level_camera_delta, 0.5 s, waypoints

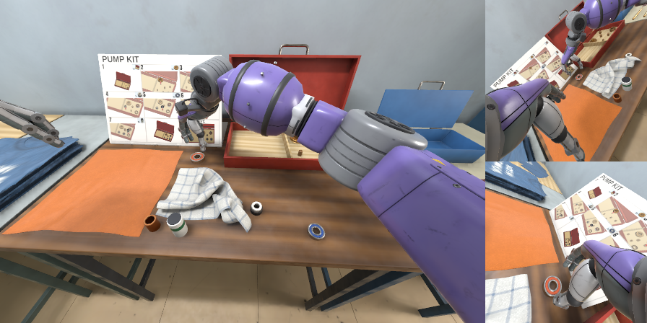R -145 284 411, 0 100 0, -73 0 68, 58, tips 15 10 125, 24 83 126, 6 83 125, -10 40 66. L -356 158 184, 0 100 0, -47 0 -89, 96, tips 15 12 123, 21 -106 124, 4 -106 125, -13 -107 122. Base. Head 3 41. Camera 1153, 0 66 75, 100 0 0

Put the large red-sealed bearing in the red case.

R495556500500499500501t500500500i500501500m500499500r500500500 L500500500
